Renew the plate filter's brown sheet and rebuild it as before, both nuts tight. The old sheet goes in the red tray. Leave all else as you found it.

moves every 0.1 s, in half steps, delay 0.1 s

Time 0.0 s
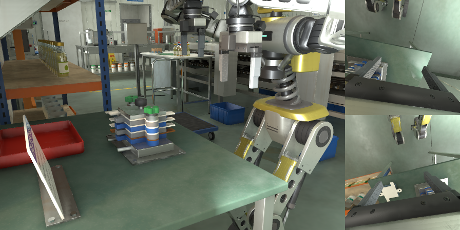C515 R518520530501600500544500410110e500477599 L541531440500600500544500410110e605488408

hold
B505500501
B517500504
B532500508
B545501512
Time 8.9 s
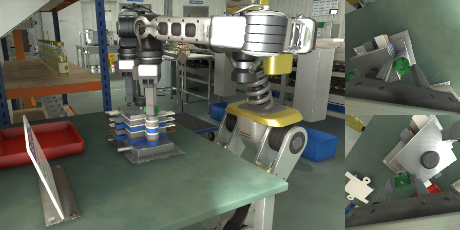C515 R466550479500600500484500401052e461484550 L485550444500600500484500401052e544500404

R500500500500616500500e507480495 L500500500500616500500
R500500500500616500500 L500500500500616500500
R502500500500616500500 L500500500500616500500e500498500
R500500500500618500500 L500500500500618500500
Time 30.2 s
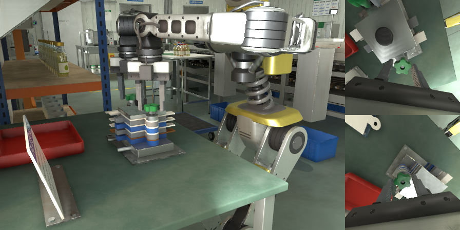C515 R466549479500600500597500477052e459489551 L485549444500600500597500477053e544498404

R500500500500544500500 L500500500500544500500
R500500500500580500500e504486499 L500500500500580500500e498496498
R502500500500596500500 L500500500500596500500
R502500500500598500500 L500500500500598500500
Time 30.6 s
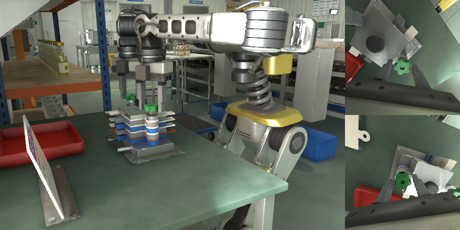C515 R466549479500600500580500440052e460488551 L485549444500600500580500440053e544498404

R500500500500598500500 L500500500500600500500
R500500500500600500500 L500500500500600500500
R500500500500600500500e504484499 L500500500500598500500e500498500
R500500500500598500500 L500500500500598500500
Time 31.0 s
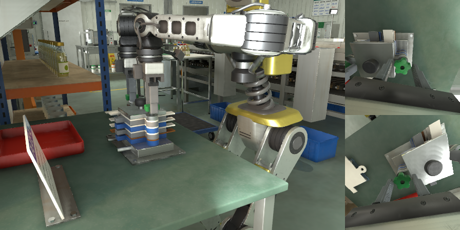C515 R466549479500600500507500400052e461485550 L485549444500600500507500400053e544499404

R500498498498598500500 L500500500500598500500
R500500500498592500500 L500500500500592500500
R500500502500558500500 L500500500500558500500
R500500500
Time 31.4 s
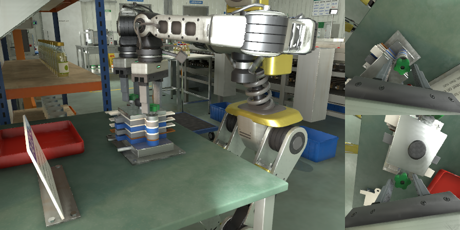C515 R466549479500600500449500414052e461483550 L485549444500600500449500414053e544500404

hold
hold
R500500500500498500477 L500500502500500500476
R500500500500492500500 L500500500500492500500
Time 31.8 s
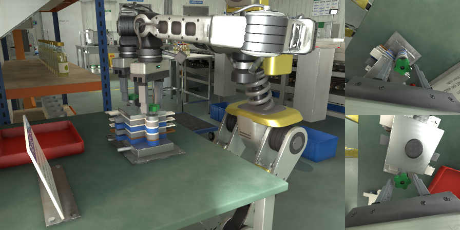C515 R466549479500600500447500415041e461483550 L485549444500600500446500416048e544500404

R500500500500458500500 L500500500500456500500e500494500
R500500500500420500500 L502500502500420500500
R500500500500404500500 L502500502500406500500
R500500500500402500500 L500500502500402500500e500496500
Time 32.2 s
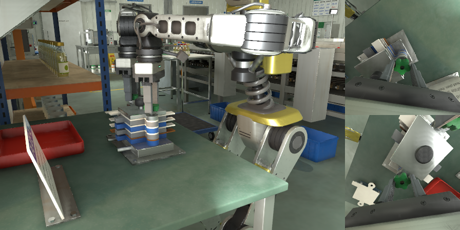C515 R467549479500600500485500401041e461484550 L485549444500600500485500401040e544499404

R500500500500402500500 L500500502500400500500
R500500500500402500500 L500500502500402500500
R500500502502402500500 L500500500500402500500e500492502
R500500502502402500500e502504502 L500500500500402500500
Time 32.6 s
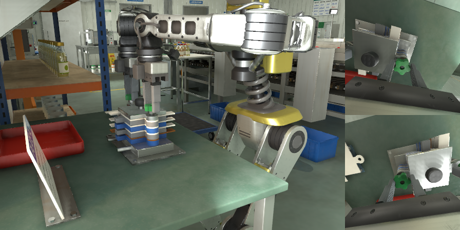C515 R467549479500600500557500418041e460486550 L485549444500600500556500417040e544499404

R500496500500402500500 L500496500500402500500
R498494500500410500500 L498494500500408500500
R498496500500444500500 L500496500500444500500
L500498500500482500500
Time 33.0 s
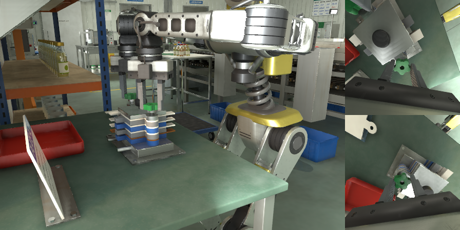C515 R467548479500600500596500472041e460488551 L485548444500600500596500472040e544497404

R500500500500498502500
hold
hold
R500480500 L500480500
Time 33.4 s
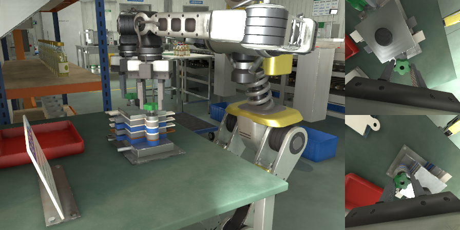C515 R467548479500600500597500475041e460488551 L485548444500600500597500475040e544497404

R495462503500504500500 L506462499500504500500
R471464523500524500500 L534464490500522500500
R445480544500546500500 L569480479500544500500
R427506561500562500500 L593504471500562500500
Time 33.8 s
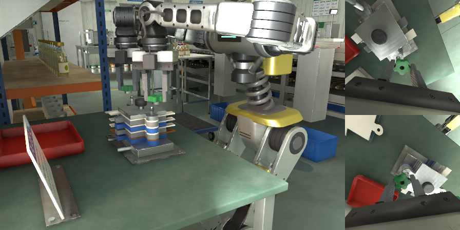C515 R462542482500600499593500463041e460486553 L490542443500600500593500463040e547495402

R420530568500574500500e496510560 L604530469500574500500
R427558559500580500500e497520548 L595558474500578498500
R440580545500580500500e496534532 L578582478500580498500
R461598531500572500500e495540515 L550600485500574498500
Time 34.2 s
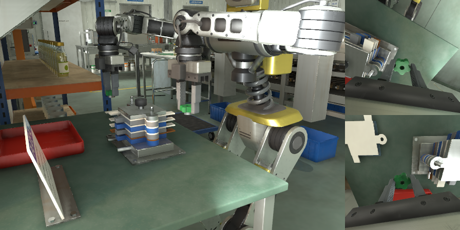C515 R446551496500600500558500418041e459488566 L511551437499600500559500419040e566499393

R480604517500564500500 L526604493500566498500
R493594507500552500500 L513594498500554500500
R498578500500536500500 L504578499500538502500
R500554498500518502500 L500556498500520500500
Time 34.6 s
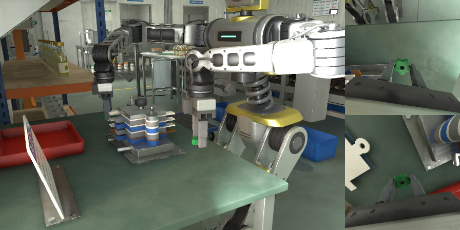C515 R442572499500600500516500401041e458498567 L517572435500600500517500401040e574509391

R500534500 L500536500
R500516500 L500518502
R500504498500500500517 L500504500500500500518
hold
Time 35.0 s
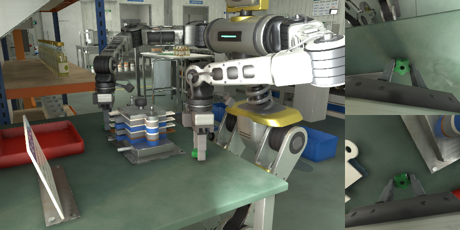C515 R442579499499600500512500401055e458502566 L517579435500600500511500401042e573513392

R500500500
L500500500
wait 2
R500478500 L500480500
R504458499498504498500 L496458499500504502500e501474496
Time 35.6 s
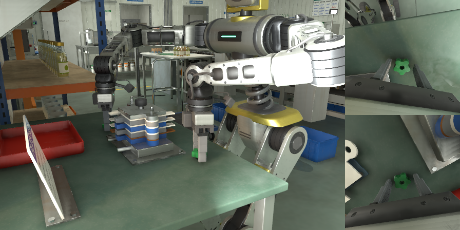C515 R442579499500600500512500401058e458502566 L517579435500600500511500401058e573513392

R515446495493526495500e503472517 L480446498505526505500
R527448489487552491500 L462446497513550509497
R536460485484572487500 L448460494516570513500
R542476482483582480497 L440476492517582520500
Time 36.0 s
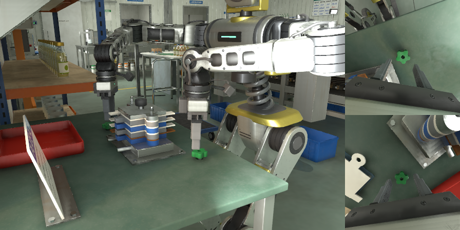C515 R446567497503600493484493402058e459497571 L511567434496600507484506401055e573507391

R545482480484584477500 L438482494516584523500
R547484479487584473500 L438484496513584527500
R549488469488578469500 L434490503510580531500
R550498461491568472500e499502496 L434498516509570528500
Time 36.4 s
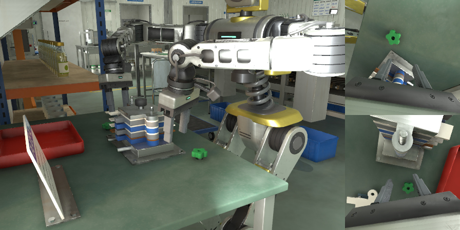C515 R455564493511597479433491427055e459497575 L499564433489597522433509426055e571508392

R544510452495542483500e495498473 L446510536504544519500
R535520444497516493500 L461520552500516508500
R526520450 L474520548e462508515
R517512463 L481512535e469496512
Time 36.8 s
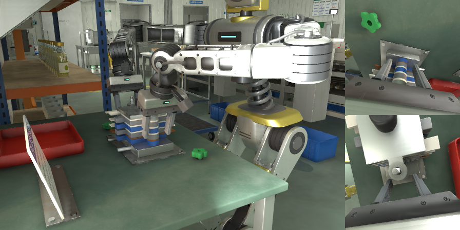C515 R465566483515594470412500453055e458498570 L487566441484594531411500454055e562512395

R510506482500500500500 L490504518e487498506
hold
hold
L500500500
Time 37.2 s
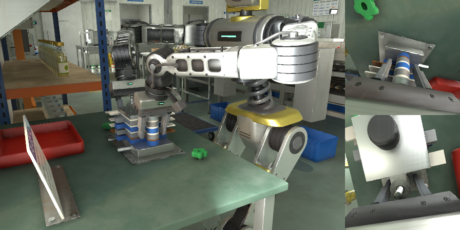C515 R467567478516594470411500454055e458498564 L484567445484594530412500453055e558512397

R500500500500500500468 L500500500500502500468
hold
hold
hold
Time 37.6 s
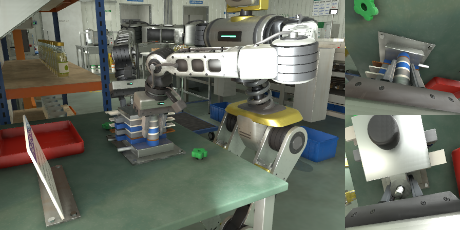C515 R467567478516594470411500454034e458499564 L484567445484594530411500454034e558512397

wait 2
R500494500 L500494500
R500486500 L500488500
R500478500 L500480500
R500474500 L502474500
R500474500 L502474500
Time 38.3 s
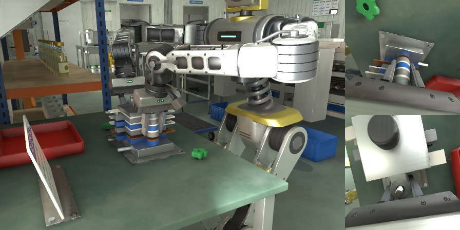C515 R467564478516594470411500454034e458497565 L484564445484594531411500454034e558511397

R500470502 L500472500
R500470502 L500472500
R500474502 L500476500
R500476500 L502478500
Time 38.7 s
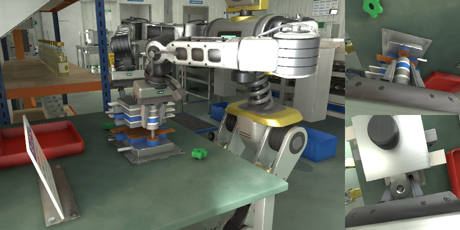C515 R467559478516594470411500454034e458495565 L484559446484594531411500454034e558509397

R500474500 L502476498
R500474500 L502476500
R500474502 L500476500
R500474502 L500476500
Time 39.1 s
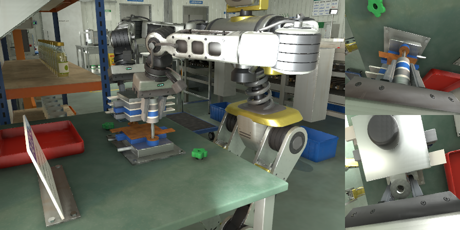C515 R467555478516594470411500453034e458493566 L484555445484594531411500454034e558507396

R500474500 L502476500
R500476500 L502478498
R500476500 L502476498
R500474502 L500476500
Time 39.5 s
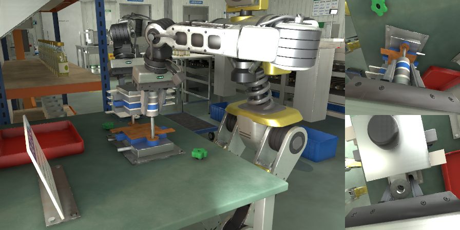C515 R467550478516594470411500453034e459492566 L484550445484594531411500454034e557506396

R500474502 L500476500
R502474502 L502476500
R502474500 L502476498
R500478500 L502478498
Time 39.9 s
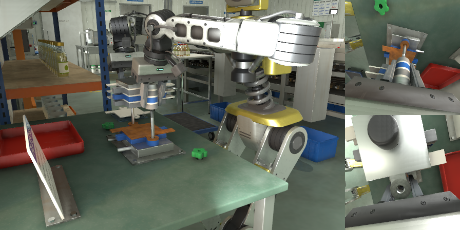C515 R467545478516594470411500454034e459490566 L484545446484594531411500454034e557504397

R500482500 L500482500
R500488502
L500494500
hold
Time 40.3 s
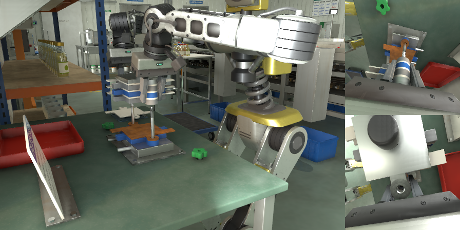C515 R467543478516594470411500454034e459488567 L484542445484594531411500454034e556502397

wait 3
R502496502 L504496501
hold
R502494502
hold
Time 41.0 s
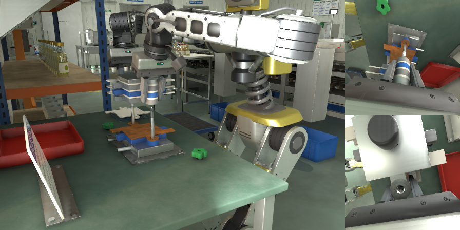C515 R467542478516594470411500454034e459488567 L484542446484594531411500454034e557502397

hold
R506488491e500498500 L506488489e509488496
R510478478e502486480 L513480476
R519476453e503480454 L522478451
R528482430e504486429 L529484426
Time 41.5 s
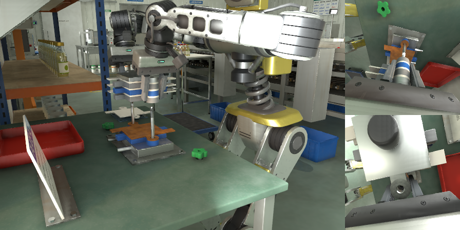C515 R468541476516594470411500454034e459487564 L485540443484594531411500454034e559501396

R533490413e509490414 L534490411
R534496407e514498407 L535496405
R534498407e520500406 L535498405
R534498407e528500408 L535500403498498500500
